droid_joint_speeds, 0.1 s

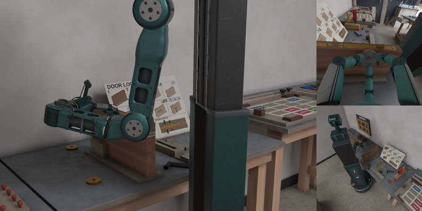R joints 22 3 99 -91 -102 -162, 182 -256 222, -89 -32 -34, -18 91 -37, 29, tips 0 -23 151, 21 12 152, -18 10 151. Torso joints 698. Base. Camera 324 1139 592, -21 -95 -23, -98 22 0

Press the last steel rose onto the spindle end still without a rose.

[-0.50, -0.07, -1.13, -0.13, -0.25, 0.41, 0.91, 0.000, 0.000, 0.000, 0.000, 0.000, 0.000, 0.000, 0.000, 0.000, 0.000, 0.000, 0.000, 0.00]
